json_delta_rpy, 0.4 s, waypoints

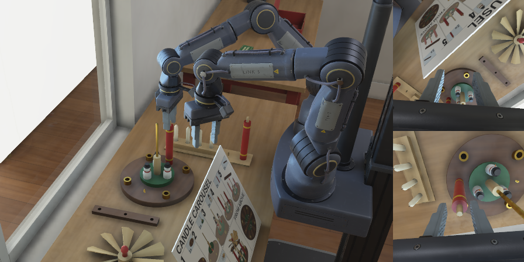R 534 47 950, -1 0 -100, 9 100 0, 36. L 352 286 1088, 0 0 -100, 74 67 0, 44. Base. Camera 98 1337 1873, 21 -79 -57, -96 -29 4

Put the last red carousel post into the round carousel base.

{"right": {"position": {"x": -33.6, "y": -78.5, "z": 47.4}, "rotation": {"roll": 0.0, "pitch": 0.0, "yaw": 1.3}}, "left": {"position": {"x": -18.9, "y": -121.5, "z": -32.1}, "rotation": {"roll": -0.2, "pitch": 0.0, "yaw": 20.5}}, "base": {"forward": 0.0, "left": -0.1, "turn_left": 0.0}}
